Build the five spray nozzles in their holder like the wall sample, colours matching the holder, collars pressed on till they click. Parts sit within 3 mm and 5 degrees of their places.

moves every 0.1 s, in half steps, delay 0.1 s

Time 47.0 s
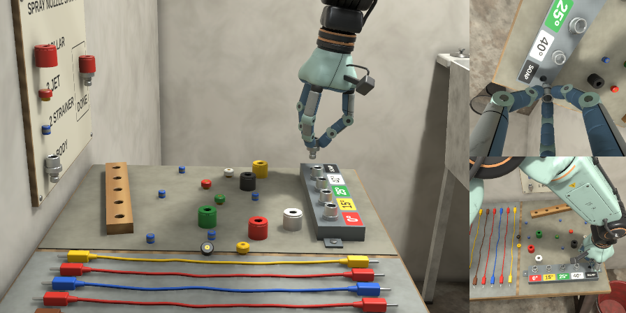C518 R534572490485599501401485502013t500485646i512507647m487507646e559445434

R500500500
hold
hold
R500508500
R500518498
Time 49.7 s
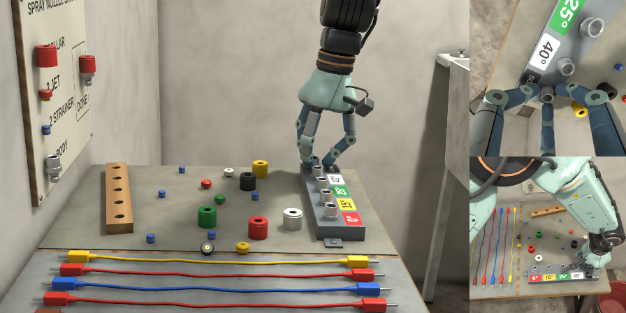C518 R534580490486599501401486502025t500479647i518511647m482510646e557449437

R473458505499500496500
R444456508499500494500
R417482510500500492500
R398510513499498494500
R391524516499498494500
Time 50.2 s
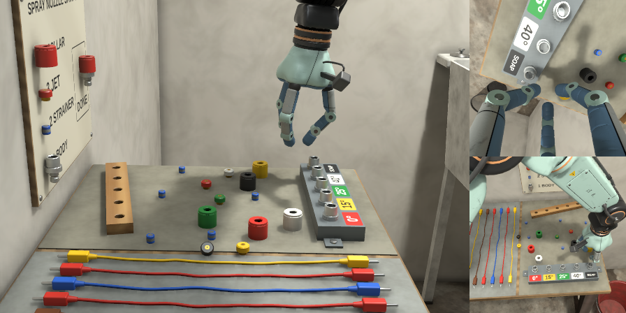C518 R520572491491600500400491502024t500480647i517510646m483510646e550451434

R393526516501500494500
R391526514501500494500
R391526514501500496500
R399524515501500496500
R408522513501500496500
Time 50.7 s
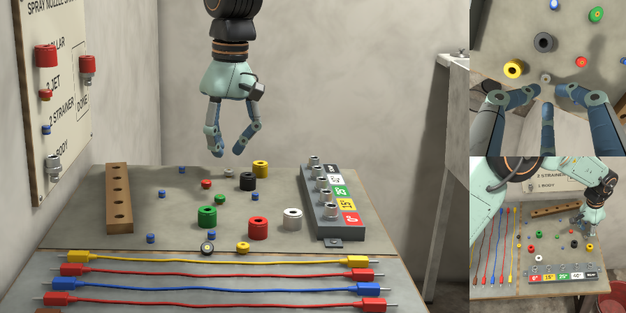C518 R491579495497600500400497502024t500480647i517510646m483510646e534470438

R431518509501500496500
R458510506
R481504503500500500500
R494502501
hold
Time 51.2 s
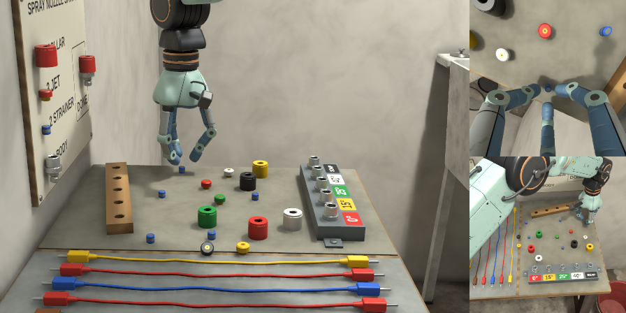C518 R478583497500600500400500502024t500480647i517510646m483510646e529480439

hold
hold
R502514500t500506500i496497500m504498500
R500526500
R500524500t500506500i496497500m504498500
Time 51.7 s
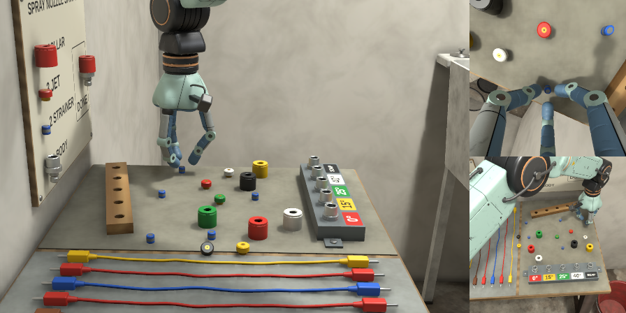C518 R478586497500600500400500502017t500484647i515509647m485509646e528482440

R500514500t500506500i496498500m504498500
Rt500506500i496498500m504498500
Rt500506500i495498500m504497500
Rt500502500i498499500m502499500
R500498500t500504497i496497497m504497497
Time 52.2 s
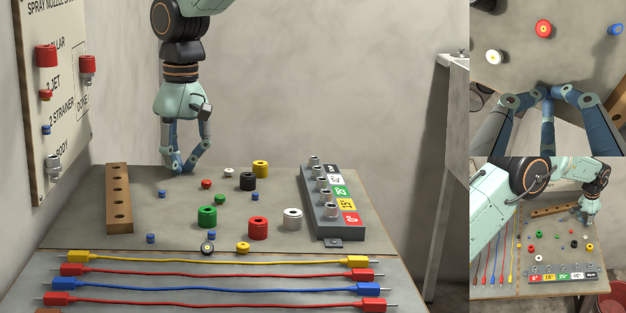C518 R478587497500600500400500502008t500491648i511507648m489507647e528483440

R506490499t500507495i492495494m508495494
R517482497i491495495m508495495
R544476494t500506497i492495496
R571474491
R590474489
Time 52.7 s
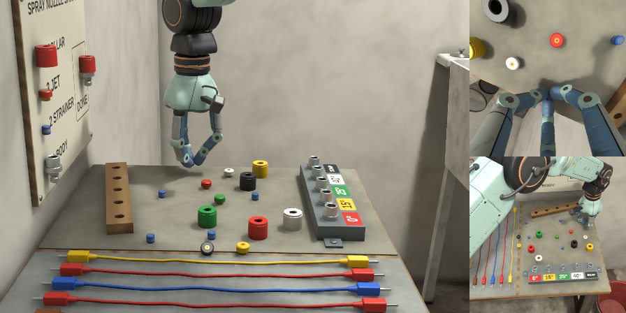C518 R487583496499600500400499502006t500491646i511506646m490506646e532473439

R600476487
R600478487
R598478486
R600478487
R600480487
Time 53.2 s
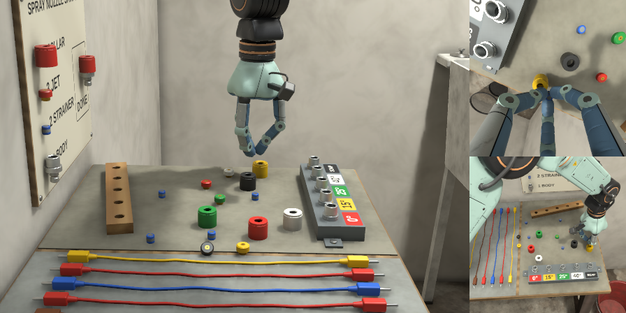C518 R511577493499600500400499502006t500491646i511506646m490506646e543458436

R592480489
R582482489
R561488491
R535492497
R516496499
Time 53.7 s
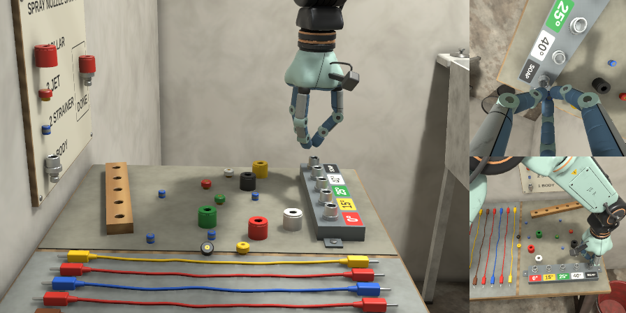C518 R534572490499600500400499502006t500491646i511506646m490506646e555447433

hold
hold
hold
hold
R502512498
R504524499
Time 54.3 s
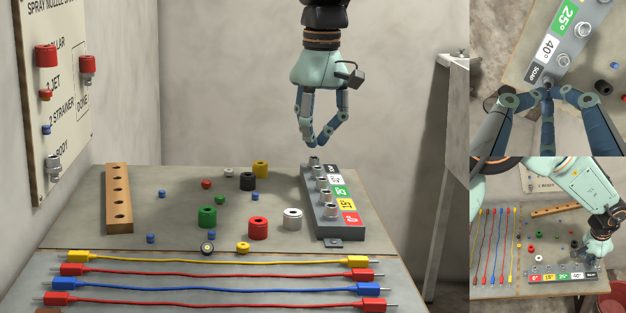C518 R534572490500600500400500502006t500491646i511506646m490506646e555447434

R502524498
R500518500
R500512500
R500508500
hold
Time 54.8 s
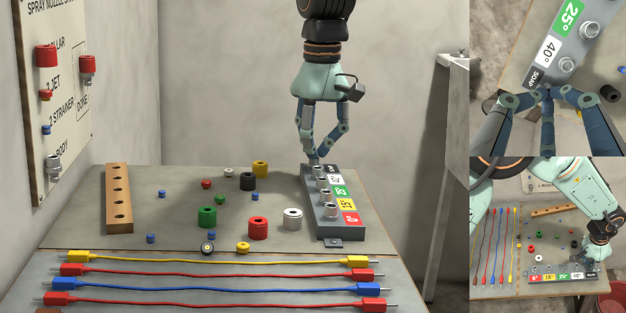C518 R535577490500600500400500502006t500491646i511506646m490506646e554449436

hold
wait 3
Rt500503499i496498498m504498498
Rt500499500i499500500m501500500
Rt500498500i502501500m498501500
Rt500496500i503502500m497502500
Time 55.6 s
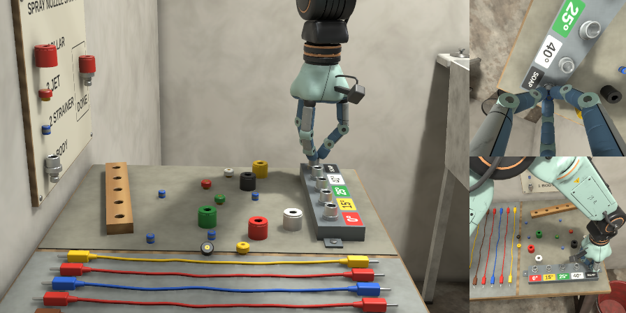C518 R535578490500600500400500502008t500490647i511506647m489507646e554450436

hold
Rt500497500
Rt500497500m500499500
Rm500499500
Rm500500501
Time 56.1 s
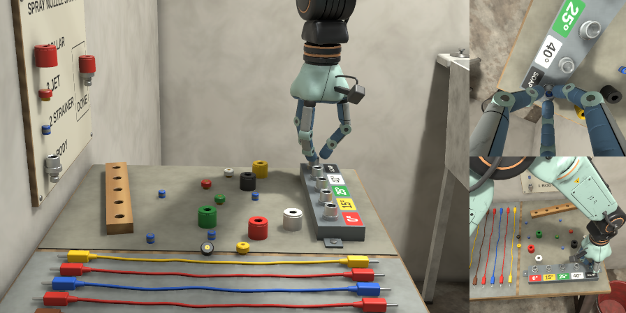C518 R535578490500600500400500502015t500485647i514508646m486508646e554450436

hold
hold
R494490499t500496500i503502500m497502500
R485482495
R460486486
R435494479
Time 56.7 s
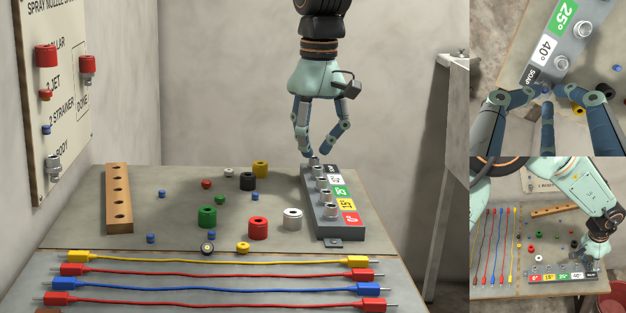C518 R532575489500600500400500502021t500481647i516509646m484509647e554449434

R415504474
R410510471
R406514470
R406514472
R406514472
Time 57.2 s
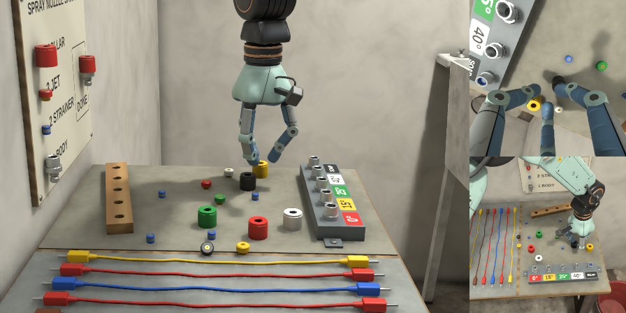C518 R508577481500600500400500502023t500480647i517510647m483510647e543452430

R404514469
R406514470502500500500
R408514470
R413512473
R425510477
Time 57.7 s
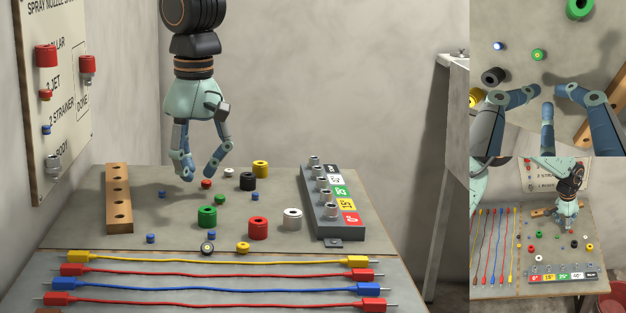C518 R480581472501600501400501502023t500480647i517510647m483510647e528463426

R444508483
R467506490
R485502495
hold
hold
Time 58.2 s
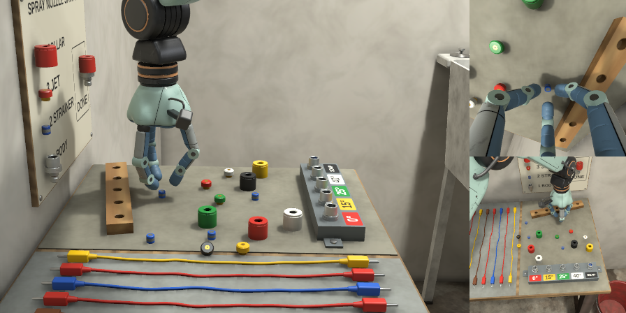C518 R472583469500600501400500502023t500480647i517510647m483510647e524467425

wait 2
R500514500t500505500i496497500m505497500
R500528500
R500526500t500505500i496497500m505497500
R500512502t500505500i495498500m505497500
R500504500t500505500i495498500m505497500
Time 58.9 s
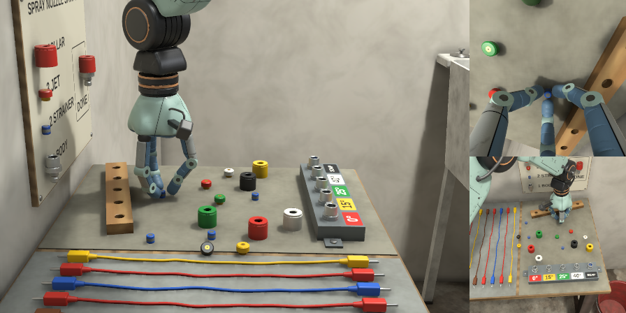C518 R472587469500600500400500502012t500486647i513507647m488507647e523470426

R500502500t500505500i495498500m505497500
Rt500502499i498499499m503498498
R502500500t500505497i494496496m507496495
R508492502t500507496i491494494m510494494
R520480502
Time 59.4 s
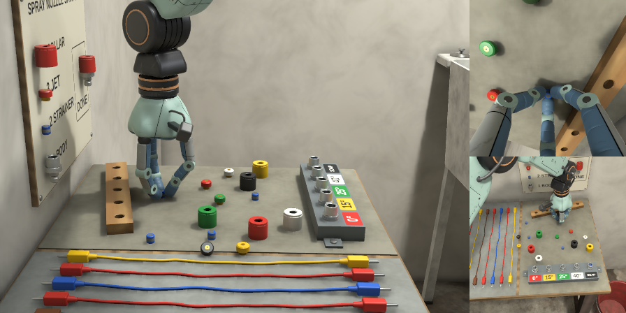C518 R472587470500600500400500502007t500489647i511506647m491505647e524469426

R550474505i492495495m509495495
R580474509
R599476513
R608476512
R610478513
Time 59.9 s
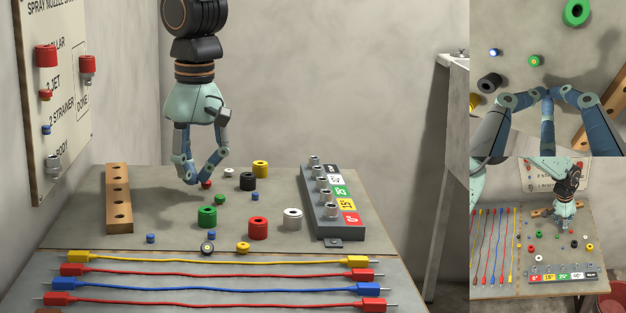C518 R491581472500600501400500502006t500489647i510506646m491505647e535455426

R608480512
R608480512
R608480512
R603480514
R593482512
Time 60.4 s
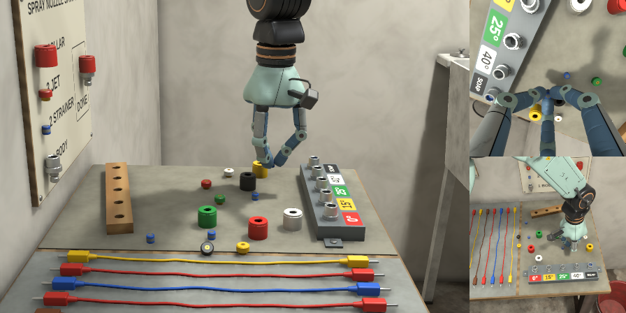C518 R518575475499600501400499502006t500489647i510506646m491505647e547446426

R568486509
R542492506
R520498502
R506500501498502500500
hold
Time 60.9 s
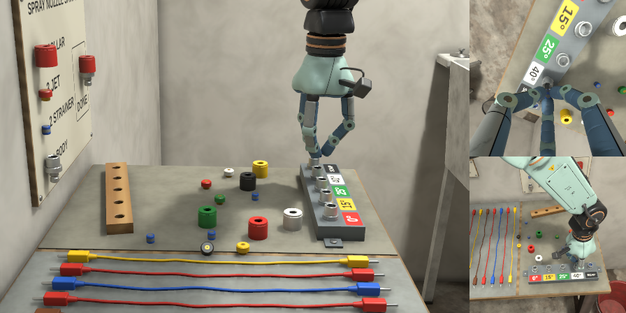C518 R534572477500600501400500502006t500489647i510506646m491505647e555442426

hold
hold
R498512502503500496500
R498522502503500494500
R498522502501500494500
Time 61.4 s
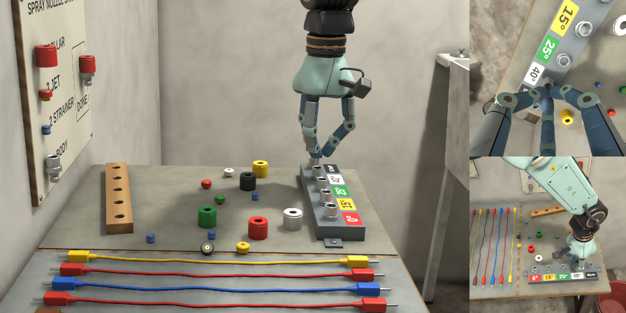C518 R534573478501600501400501503006t500489647i510506646m491505647e554442427

R498516502
R500512500
R500508498
hold
R500502500
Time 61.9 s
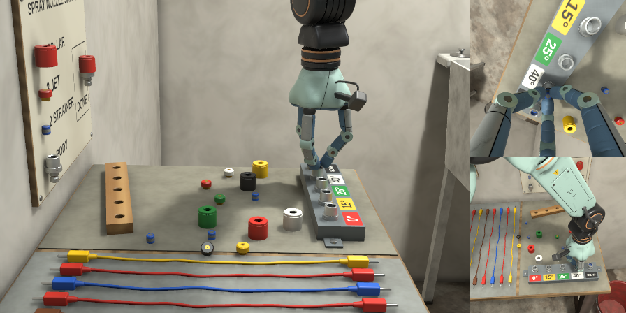C518 R534578478503600501400503503006t500489647i510506646m491505647e552445429

hold
hold
hold
Rt500503498i496498498m504497498
Rt500499500i499500500m501500500
Rt500498500i502501500m498501500
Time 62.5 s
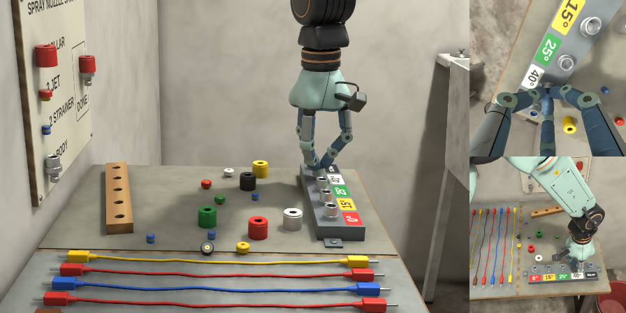C518 R534578478503600501400503503007t500488647i511506646m491505647e552445429

Rt500496500i504502500m496502500
hold
Ri502501500m497502500
Ri500501500
hold
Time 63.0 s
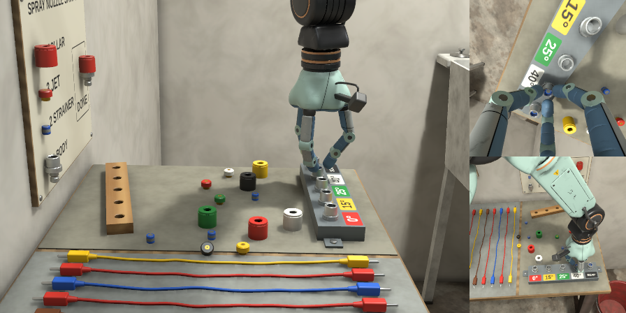C518 R534578478503600501400503503016t500484647i514508646m487508647e552445429

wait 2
R498490500500494502500t500496500i503502500m496502500
R493482497500486502500
R470484488500480502500
R445496479500474502500
R430510474498472500500
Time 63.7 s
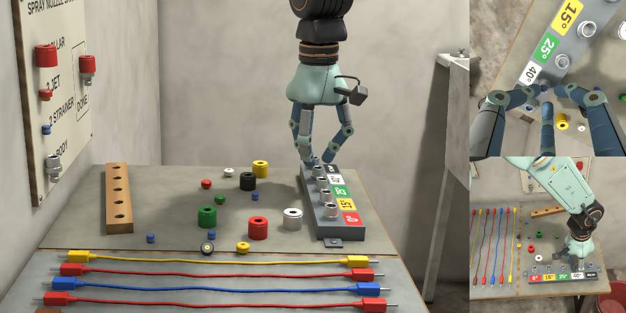C518 R531575476502600501400502493023t500480647i516510646m483510647e552444427

R422524471498470502500
R428528474500472502500
R439526478500474502500
R457522482500478502500
R476516489499484504500
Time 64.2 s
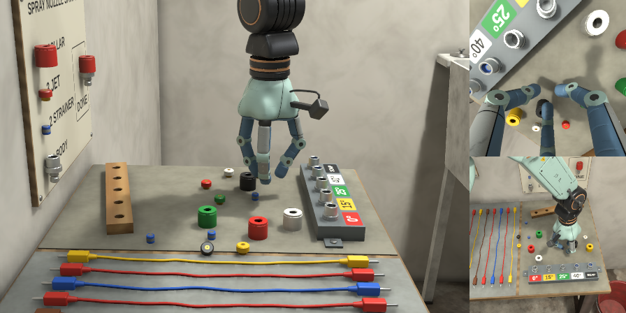C518 R512581469501600501406502467024t500480647i517510646m482510647e542449425

R491508496500490502500
hold
hold
hold
hold
R500514502t500505500i496497500m505497500
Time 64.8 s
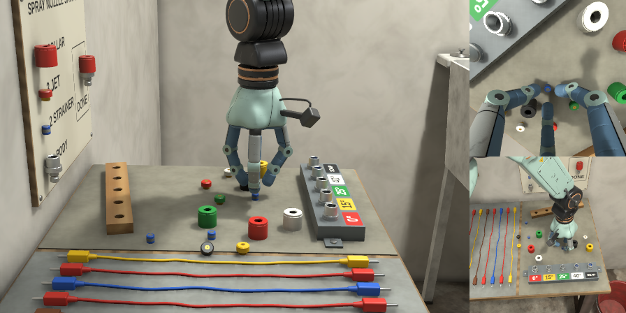C518 R508583468500600501409500459024t500480647i517510646m482510647e540451425

R500528502
R500526500t500505500i496497500m505497500
R500514500t500505500i496498500m506497499
Rt500505500i496498500m506497499
Rt500505500i496498500m505497500
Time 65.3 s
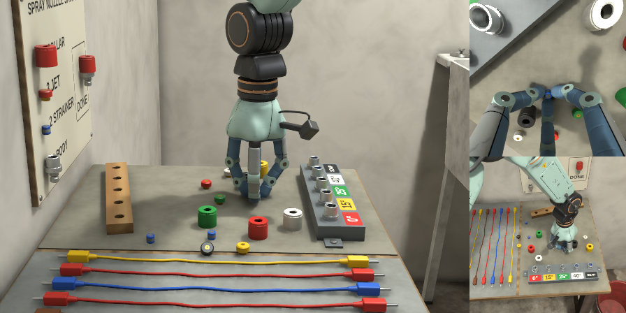C518 R508588468500600501409500459010t500487647i512507647m489506647e538454427

Rt500501499i499499499m501499499
R502498498t500504498i495497497m505497497
R507488497t500507496i491495494m509495494
R519474497i491495495
R548462495
